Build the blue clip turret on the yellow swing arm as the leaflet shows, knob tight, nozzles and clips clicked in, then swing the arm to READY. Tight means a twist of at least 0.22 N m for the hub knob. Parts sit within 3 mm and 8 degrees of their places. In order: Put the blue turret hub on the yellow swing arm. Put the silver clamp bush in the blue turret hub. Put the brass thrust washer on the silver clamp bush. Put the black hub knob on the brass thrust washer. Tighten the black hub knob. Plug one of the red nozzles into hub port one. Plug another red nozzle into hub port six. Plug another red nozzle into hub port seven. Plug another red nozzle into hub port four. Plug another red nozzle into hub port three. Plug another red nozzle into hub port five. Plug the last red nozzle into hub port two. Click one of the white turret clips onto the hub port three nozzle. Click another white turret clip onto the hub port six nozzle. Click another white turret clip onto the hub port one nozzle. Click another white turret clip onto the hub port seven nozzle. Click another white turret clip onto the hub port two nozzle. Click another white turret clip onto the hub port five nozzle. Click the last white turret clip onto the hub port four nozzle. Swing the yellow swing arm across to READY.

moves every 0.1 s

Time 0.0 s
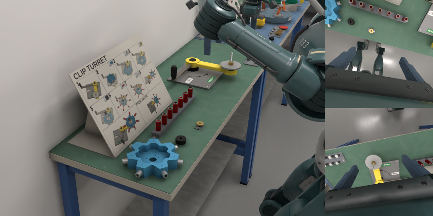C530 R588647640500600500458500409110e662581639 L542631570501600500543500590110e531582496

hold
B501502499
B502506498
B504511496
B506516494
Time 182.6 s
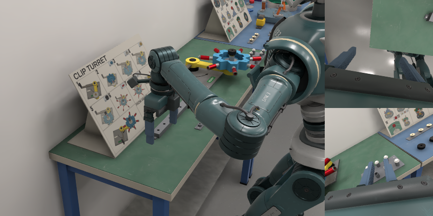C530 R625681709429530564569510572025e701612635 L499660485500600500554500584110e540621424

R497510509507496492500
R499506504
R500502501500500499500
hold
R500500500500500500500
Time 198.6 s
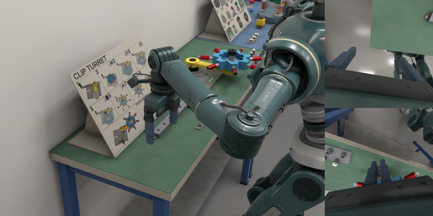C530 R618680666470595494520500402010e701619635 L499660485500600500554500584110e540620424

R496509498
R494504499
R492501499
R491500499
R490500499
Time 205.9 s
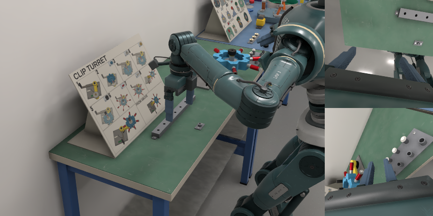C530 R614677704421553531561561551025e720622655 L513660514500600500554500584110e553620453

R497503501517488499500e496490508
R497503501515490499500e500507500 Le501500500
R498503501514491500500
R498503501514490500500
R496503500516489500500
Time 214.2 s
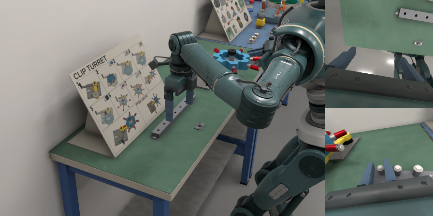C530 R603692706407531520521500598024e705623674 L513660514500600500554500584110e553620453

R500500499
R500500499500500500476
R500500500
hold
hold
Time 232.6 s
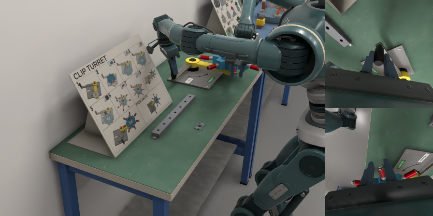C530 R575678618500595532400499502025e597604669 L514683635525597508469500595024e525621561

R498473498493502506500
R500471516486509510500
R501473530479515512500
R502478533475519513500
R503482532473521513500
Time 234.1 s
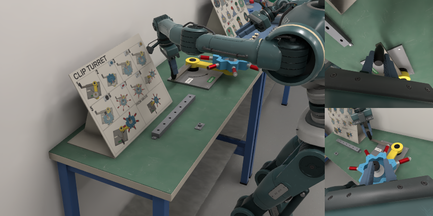C530 R583654668415548480479503598025e702618677 L514683635525596508469500595024e525621561

R523503554491528514500e532504467
R527509555494528512500e525502471
R530514554497528510500e519497477
R533519552500528507500e511486486 Le500499501
R535523550502527504500e503479495
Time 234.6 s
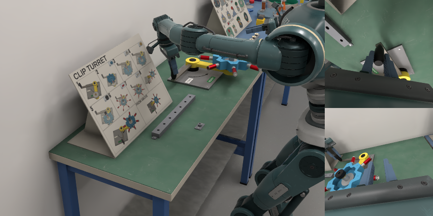C530 R598660697408530525530511595025e715617663 L514683635525596508469500595024e525621561

R535525545503525503500e497480503
R537530544504525500500e493488508
R534534539505522497500
R530538534505517495500
R522534525503512494500
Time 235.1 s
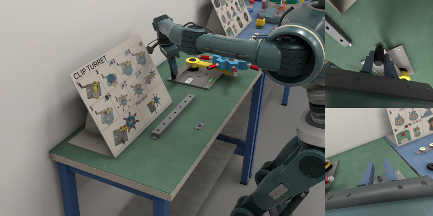C530 R616678719426529561564503577025e711612668 L514683635525596508469500595024e525621561

R510525515502506495500
R502515507501502497500
hold
hold
hold
hold
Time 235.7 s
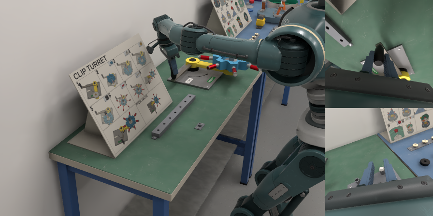C530 R617683722429530564567500574025e708614671 L514683635525596508469500595024e525621561

hold
hold
R498501500
hold
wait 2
R497507504
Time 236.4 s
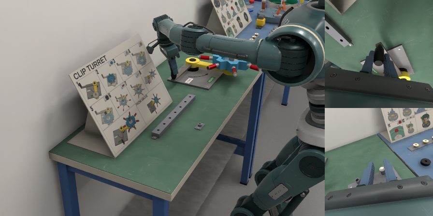C530 R617683722429530564567500574025e708614672 L514683635525596508469500595024e525621561

R494513507
R492516508
R492516508
R493513506
R496508504
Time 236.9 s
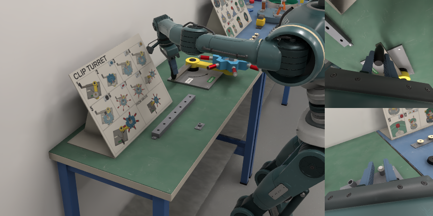C530 R613691725429530564567500575025e701618678 L514683635525596508469500595024e525621561

R498504502
hold
R499501501
R499501501500500500475
hold
hold
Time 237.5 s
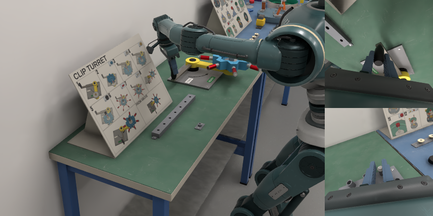C530 R613691726429530564567500574012e700618679 L514683635525596508469500595024e525621561

hold
hold
hold
R500497500
R499491500
R496480499500500502500
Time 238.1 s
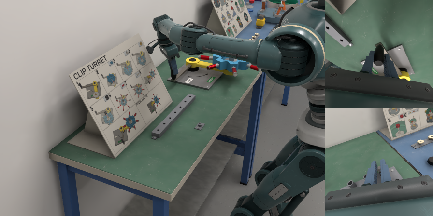C530 R612690725429530564567500574010e701618678 L514683635525596508469500595024e525621561

R490471496501499504500
R477466488501496507500
R463466479500492510500
R455469473499490511500
R452472468498487510500
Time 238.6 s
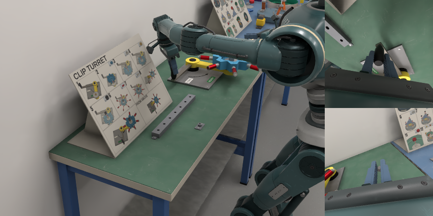C530 R598672716420520556558509581010e702617677 L514683635525596508469500595024e525621561

R452476463496483508500
R453480459493480505500
R454484454491475501500
R459488454490473497500
R473493468493481495500
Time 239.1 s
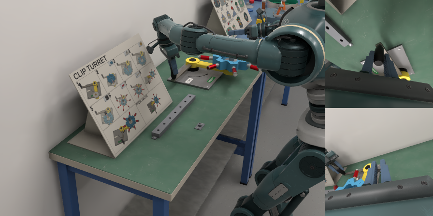C530 R575661692403520517521524595010e696619682 L514683635525596508469500595024e525621561

R487498484497490496500
R493500490498494497500
R493500492498495497500
R493500492499495497500
R493500492499495497500
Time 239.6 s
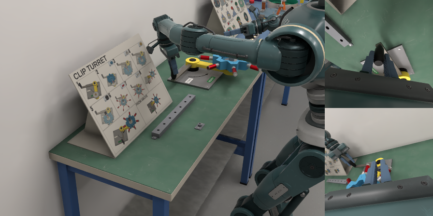C530 R570660685404527502510527596010e693619683 L514683635525596508469500595024e525621561

R494499491498494497500
R493498489498493497500
R493499490499494497500
R494501493499496497500
R494500493499496496500
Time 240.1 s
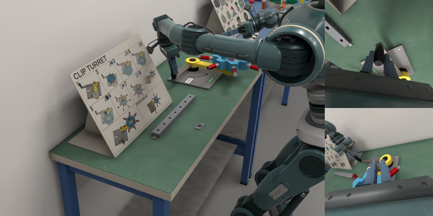C530 R567660680406532491501529596010e690620685 L514683635525596508469500595024e525621561

R490500484500492493500
R482501467502484484500
R477503455505479476500
R479505455510479472500
R484507459515481472500e435490517
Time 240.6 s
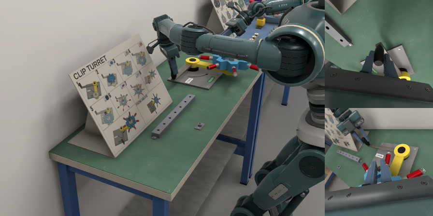C530 R559661662427562471481523595010e672621692 L514683635525596508469500595024e525621561

R488508463520484472500
R491508468525487474500
R492508472529490476500e421474494
R493508474531492479500e421470484
R494508476533494482500e421472473
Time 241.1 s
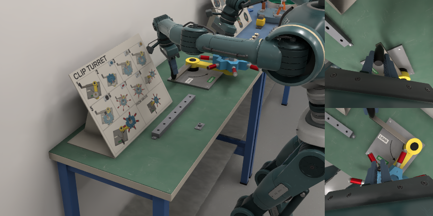C530 R554665645468595500463488592010e631608691 L514683635525596508469500595024e525621561

R494507478534496486500e423473461
R493507478537497489500e424478450
R493508478537499493500e430487442
R493510476534501497500e438493434
R494512478528502500500e451494433
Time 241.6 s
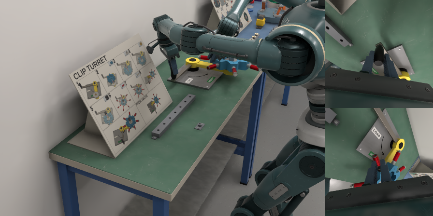C530 R551670633483578560455440566010e592599662 L514683635525597508469500595024e525620561

R497513485517502500500e471497453
R499511493507501500500e486499473
R500506498e495499489
R500502499500500500500
hold
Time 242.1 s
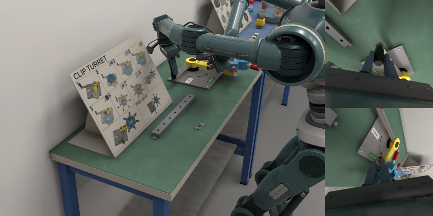C530 R550674629483567572457429556010e584597648 L514683635525596508469500595024e525620561

hold
R494502503500501499500
R489503505500502499500
R482506507500503499500
R478509510500503500500
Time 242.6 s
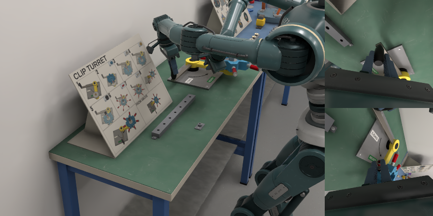C530 R546675630486567573458429557010e583599647 L514683635525596508469500595024e525620561

R483512509500502500500
R491514507
R497513505500500500500
R501509503
R504505504
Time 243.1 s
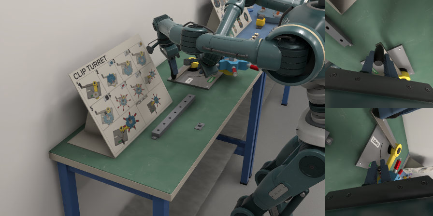C530 R541681633488567573459429558010e582604646 L514683635525596508469500595024e525620561

R507502506
R507500506
R507500506
R507501506
R506501506
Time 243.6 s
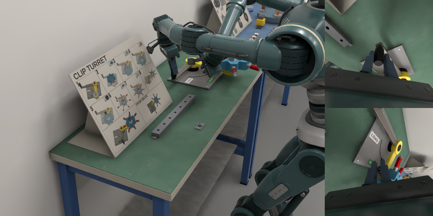C530 R545682636488567573459429558010e584603650 L514683635525596508469500595024e525620561

R506500505
R507500506
hold
R505501505501502498500
R503501503
